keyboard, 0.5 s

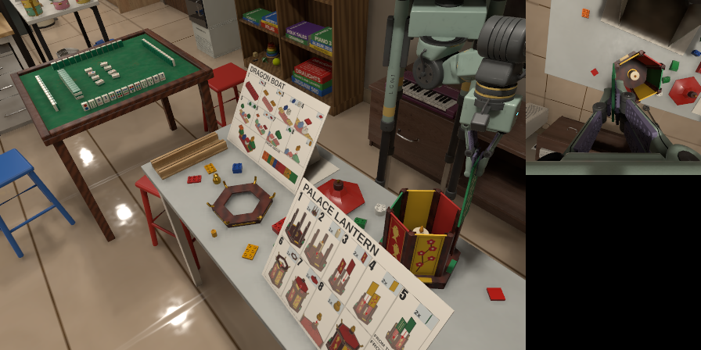R 361 547 608, -3 99 -14, -79 6 61, 3. Base. Camera 891, -7 65 76, 99 11 0

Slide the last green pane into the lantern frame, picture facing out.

> a3 f20 w3 i6 l1 x3
